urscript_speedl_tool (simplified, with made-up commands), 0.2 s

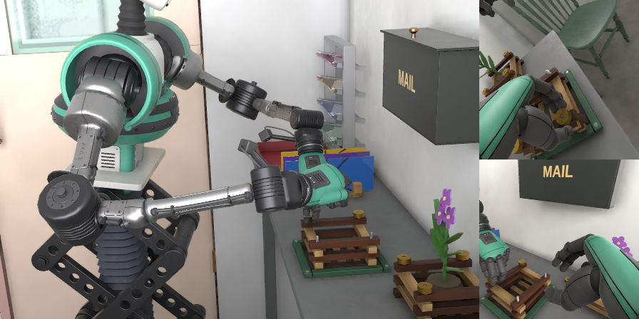R 137 429 1128, 12 71 70, 86 -43 28, 32, tips 15 23 125, 24 71 126, 6 70 125, -10 40 66, -22 39 59. L 135 554 1362, 0 100 1, -6 -1 100, 28, tips 16 -25 125, 24 -69 126, 6 -68 126, -10 -42 57, -22 -42 52. Base. Camera 641, -1 29 96, 100 4 0

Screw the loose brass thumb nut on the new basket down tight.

right: speedl(in_tool([0.000, 0.000, 0.000, 0.00, 0.00, 0.00]), a=5)
right: rq_move(169)
right: set_thumb([0.000, 0.000, 0.000])
right: set_index([0.000, 0.000, 0.000])
right: set_middle([0.000, 0.000, 0.000])
right: set_ring([0.000, 0.000, 0.000])
right: set_little([0.000, 0.000, 0.000])
left: speedl(in_tool([0.006, -0.001, 0.003, -0.04, 0.00, -1.89]), a=5)
left: rq_move(175)
left: set_thumb([0.000, 0.000, 0.000])
left: set_index([0.000, 0.000, 0.000])
left: set_middle([0.005, 0.000, 0.000])
left: set_ring([0.000, 0.007, 0.021])
left: set_little([-0.001, 0.002, 0.005])
set_base([0.000, 0.000, 0.00])
